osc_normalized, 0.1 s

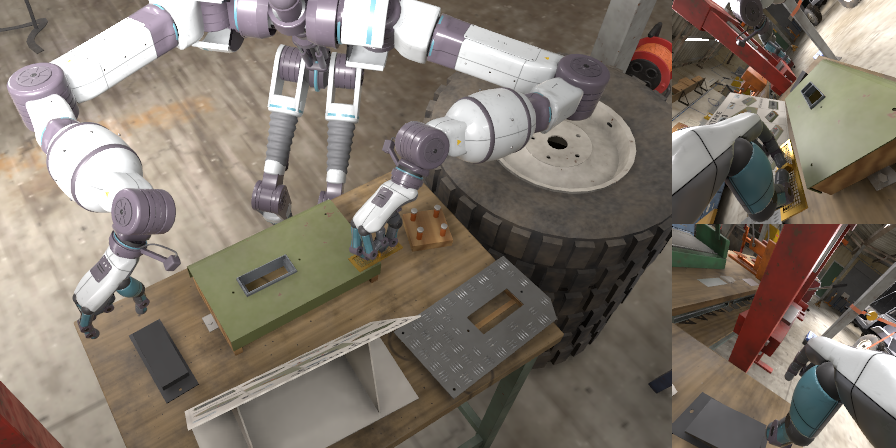R 895 -161 147, 2 -2 -100, 72 -69 2, 49, tips 22 11 153, 22 105 155, 9 54 93. L 634 302 120, 27 15 -95, -76 64 -12, 0, tips 24 -45 133, 28 -67 135, 9 -56 80. Base. Camera 1430 372 1255, -60 -12 -79, -19 98 0

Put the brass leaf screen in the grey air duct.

[0.000, 0.000, 0.000, 0.000, 0.000, 0.000, 0.17, 0.000, 0.000, 0.000, 0.000, 0.000, 0.000, 0.000, 0.000, 0.000, 0.043, -0.130, 0.023, 0.005, -0.014, -0.006, 1.00, 0.000, 0.000, 0.000, 0.000, 0.000, 0.000, 0.000, 0.000, 0.000, 0.000, 0.000, 0.000]
